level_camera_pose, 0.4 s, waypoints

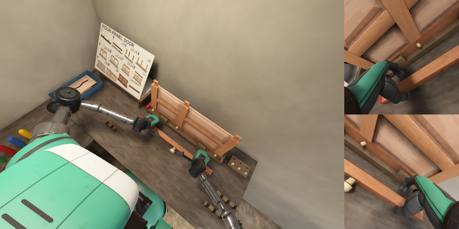R 247 900 215, 0 100 1, 60 0 80, 50, tips 15 15 125, 23 79 125, 6 79 126, -10 40 66, -21 39 60. L -10 902 408, 0 100 1, -59 1 -81, 50, tips 15 -14 125, 24 -79 125, 6 -79 125, -10 -40 66, -22 -39 59. Base. Camera 964, 10 87 49, 99 -12 0
R562725304500600501560500580050t500500500i500500500m500500500r500500500l500500500 L498725352500600501441501419050t500500500i500500500m500500500r500500500l500500500 B500500500

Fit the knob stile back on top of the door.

R562727304500600501560500580031t500509500i500493500m500492500l500500499 L498727352500600501440501420031t500491500i500507500m500506500r500500499
